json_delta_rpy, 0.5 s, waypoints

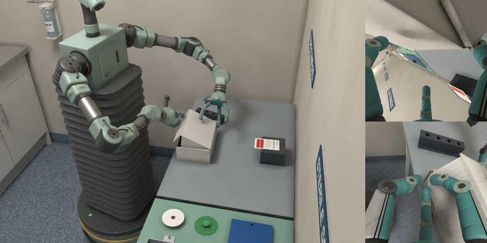R 390 123 106, 16 81 -56, 94 -30 -18, 15, tips 0 -16 147, 14 8 147, -13 7 146. L 576 159 119, 18 -77 -62, -4 62 -78, 128, tips 0 72 146, 62 -36 147, -62 -36 147. Base. Camera 1185 -1226 1191, -41 71 -58, 88 47 -4

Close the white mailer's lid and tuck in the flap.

{"right": {"position": {"x": 13.8, "y": 3.6, "z": 11.8}, "rotation": {"roll": 1.8, "pitch": 5.5, "yaw": -4.8}, "grip": 0.12, "index": {"index_x": 1.1, "index_y": 3.4, "index_z": 1.3}, "middle": {"middle_x": 3.4, "middle_y": 3.3, "middle_z": -1.0}}, "left": {"position": {"x": -1.8, "y": -0.6, "z": -0.4}, "rotation": {"roll": -0.1, "pitch": 0.7, "yaw": 0.3}, "thumb": {"thumb_x": 0.0, "thumb_y": -1.5, "thumb_z": 0.1}, "index": {"index_x": 0.4, "index_y": 0.2, "index_z": 0.7}, "middle": {"middle_x": -0.3, "middle_y": -0.1, "middle_z": -0.1}}, "base": {"forward": 0.1, "left": 0.0, "turn_left": 0.0}}
